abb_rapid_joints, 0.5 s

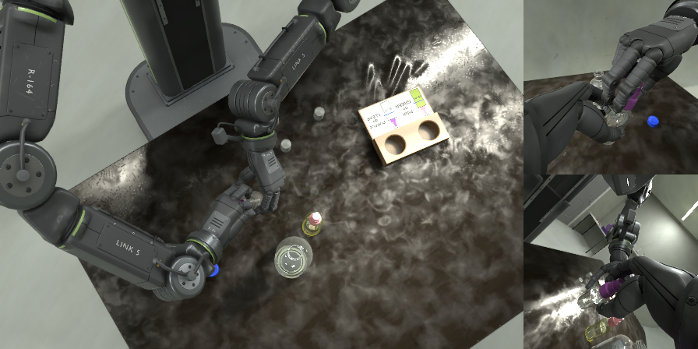R joints 79 44 -116 75 -17 68 50, 456 -151 177, -6 47 -88, -48 76 44, 38, tips 12 14 104, 20 65 105, 5 65 105, -8 34 56, -18 33 50. L joints 22 8 -62 100 -11 -64 94, 452 -126 143, 14 -57 -81, -98 -20 -3, 32, tips 12 -16 104, 20 -60 106, 5 -60 105, -9 -36 47, -18 -35 43. Torso joints 806. Base. Camera 662 -230 1287, -20 13 -97, 54 84 0
T_ROB_R: MoveAbsJ [79.0,43.8,-115.8,74.5,-16.6,67.6,50.0], vmax, fine, tool0;
T_ROB_R: g_MoveTo 38.2;
T_ROB_R: Set_thumb [12.3,13.8,104.2];
T_ROB_R: Set_index [19.7,64.7,105.4];
T_ROB_R: Set_middle [5.2,64.5,105.2];
T_ROB_R: Set_ring [-8.1,33.9,55.7];
T_ROB_R: Set_little [-17.6,33.2,49.8];
T_ROB_L: MoveAbsJ [22.2,7.7,-62.5,100.2,-10.5,-64.0,93.6], vmax, fine, tool0;
T_ROB_L: g_MoveTo 32.1;
T_ROB_L: Set_thumb [12.0,-15.6,104.3];
T_ROB_L: Set_index [19.7,-60.2,105.8];
T_ROB_L: Set_middle [5.4,-60.4,105.5];
T_ROB_L: Set_ring [-8.8,-36.2,47.2];
T_ROB_L: Set_little [-18.2,-35.1,42.8];
Set_torso [806.1];
Set_base [0.0,0.0,0.0];

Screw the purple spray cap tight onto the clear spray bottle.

T_ROB_R: MoveAbsJ [80.5,44.5,-116.8,77.4,-18.3,64.6,51.9], vmax, fine, tool0;
T_ROB_R: g_MoveTo 23.0;
T_ROB_R: Set_thumb [12.4,21.5,104.2];
T_ROB_R: Set_index [19.7,55.5,105.4];
T_ROB_R: Set_middle [5.2,55.4,105.2];
T_ROB_R: Set_ring [-8.1,34.0,55.8];
T_ROB_R: Set_little [-17.4,33.2,49.8];
T_ROB_L: g_MoveTo 16.8;
T_ROB_L: Set_thumb [13.8,-40.7,98.3];
T_ROB_L: Set_index [18.7,-47.2,102.8];
T_ROB_L: Set_middle [4.4,-48.4,101.5];
T_ROB_L: Set_ring [-9.0,-36.4,47.2];
T_ROB_L: Set_little [-17.9,-35.1,42.8];
Set_base [-0.1,-0.2,0.0];
